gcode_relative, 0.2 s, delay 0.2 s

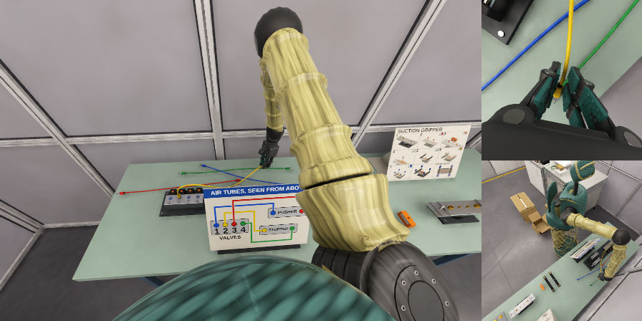R 665 -521 68, 1 14 -99, 100 -8 0, 15. Base. Head -30 46. Camera 119 -42 835, 60 -35 -72, -50 -87 0

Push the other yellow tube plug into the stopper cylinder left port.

G91 G1 X3.6 Y23.5 Z12.6 A8.2 B-0.7 C0.2 S0.0
